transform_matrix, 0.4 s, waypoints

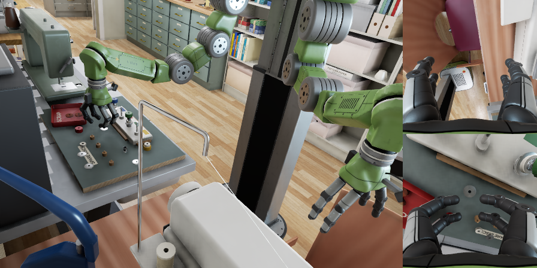R 560 -273 49, 0 0 -100, -39 92 0, 33, tips 18 -24 131, 18 24 130, -18 23 130, -18 -24 130. L 332 526 181, 0 0 -100, 96 -28 0, 126, tips 18 74 147, 18 -74 147, -18 -74 147, -18 74 147. Base. Camera 904 659 625, -58 -63 -52, -78 61 12
right matrix: -0.922 -0.388 0.000 0.560 -0.388 0.922 -0.004 -0.273 0.001 -0.004 -1.000 0.049; gripper: 0.033; thumb: 0.018 -0.024 0.131; index: 0.018 0.024 0.130; middle: -0.018 0.023 0.130; ring: -0.018 -0.024 0.130
left matrix: 0.275 0.961 0.001 0.332 0.961 -0.275 0.000 0.526 0.000 0.001 -1.000 0.181; gripper: 0.126; thumb: 0.018 0.074 0.147; index: 0.018 -0.074 0.147; middle: -0.018 -0.074 0.147; ring: -0.018 0.074 0.147
base: 0.000 0.000 0.000

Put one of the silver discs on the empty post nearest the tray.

right matrix: -0.922 -0.388 0.001 0.560 -0.388 0.922 -0.005 -0.273 0.001 -0.005 -1.000 0.017; thumb: 0.018 -0.024 0.130; middle: -0.018 0.023 0.131
left matrix: 0.275 0.961 0.000 0.332 0.961 -0.275 0.000 0.526 0.000 0.000 -1.000 0.181
